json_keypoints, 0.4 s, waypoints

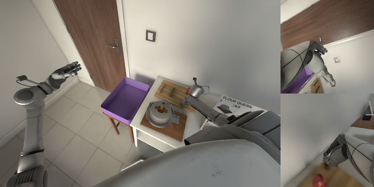R 474 -747 92, 55 -33 -77, -47 -88 5, 0, tips 17 40 133, 17 62 135, 7 48 74, -11 44 65. L 676 95 445, 0 -99 17, -96 5 29, 104, tips 9 10 133, 25 -112 135, 7 -113 135, -11 -113 131. Camera 124 -32 815, 56 -25 -79, -41 -91 0
{"right": {"points": [407.8, -707.6, 183.5, 478.5, -738.7, 91.1, 469.2, -756.3, 92.1], "thumb": [16.9, 40.1, 133.4], "index": [17.2, 62.3, 134.7], "middle": [7.1, 47.6, 74.3], "ring": [-10.8, 43.6, 65.4]}, "left": {"points": [676.1, 213.2, 424.6, 616.4, 98.4, 462.9, 734.8, 91.7, 427.5], "thumb": [8.8, 9.9, 133.1], "index": [24.9, -112.5, 134.8], "middle": [6.5, -112.5, 135.3], "ring": [-11.3, -113.2, 131.3]}}

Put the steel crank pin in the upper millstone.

{"right": {"points": [400.2, -696.0, 234.8, 475.3, -716.4, 143.0, 468.7, -735.2, 143.9], "thumb": [20.6, 72.5, 116.9], "index": [24.1, 30.8, 118.0], "middle": [7.2, 47.7, 69.4], "ring": [-10.8, 44.9, 61.4]}, "left": {"points": [676.3, 212.9, 424.4, 616.6, 98.1, 462.7, 734.9, 91.4, 427.3]}}
